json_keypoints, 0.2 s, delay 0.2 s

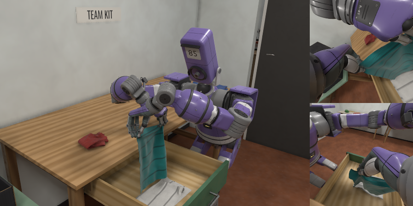R 409 -59 988, -44 -5 -90, -1 100 -5, 0, tips 12 42 125, 21 50 125, 3 53 127, -12 46 121. L 585 -60 992, 21 -5 -98, 1 100 -5, 0, tips 14 -40 125, 22 -52 126, 8 -49 125, -12 -47 121. Base. Camera 1343 557 1491, -77 -54 -35, -58 81 3
{"right": {"points": [462.3, -53.3, 1095.9, 409.6, -69.3, 988.8, 409.3, -49.4, 987.8], "thumb": [11.5, 41.7, 124.5], "index": [20.9, 49.6, 125.4], "middle": [3.2, 52.9, 126.9], "ring": [-12.4, 46.3, 121.4]}, "left": {"points": [560.5, -54.0, 1109.6, 585.3, -49.7, 991.8, 585.2, -69.7, 992.7], "thumb": [14.4, -40.4, 125.4], "index": [21.7, -52.1, 126.2], "middle": [7.8, -48.9, 125.2], "ring": [-12.3, -47.2, 121.4]}, "base": [0.0, 0.0, 0.000]}

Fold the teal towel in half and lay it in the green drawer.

{"right": {"points": [459.0, -75.0, 1093.9, 407.2, -87.7, 986.0, 407.1, -67.7, 985.5], "thumb": [19.6, 77.4, 105.7], "index": [18.7, 30.5, 115.4], "middle": [4.9, 38.4, 119.3], "ring": [-12.6, 48.0, 122.0]}, "left": {"points": [556.9, -70.4, 1106.6, 585.2, -68.7, 989.6, 584.8, -88.7, 991.0], "thumb": [19.8, -78.1, 105.9], "index": [18.9, -29.4, 115.3], "middle": [4.7, -38.5, 119.4], "ring": [-12.3, -47.0, 121.1]}, "base": [0.0, -0.1, 0.000]}
